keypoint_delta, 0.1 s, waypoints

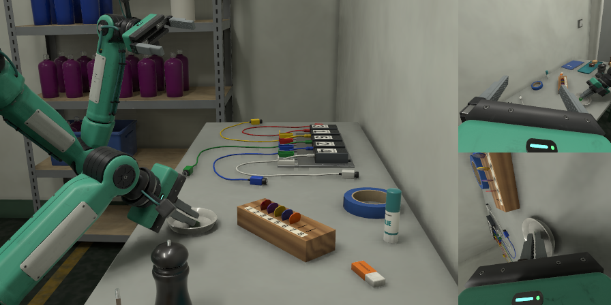R -86 388 889, 55 64 54, -46 77 -45, 5. L -130 68 1210, 80 9 -60, -57 44 -70, 110. Camera 413, -1 28 96, 100 3 0

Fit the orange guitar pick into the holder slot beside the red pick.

R494498493501496503497503499 L500500500500500500500500500
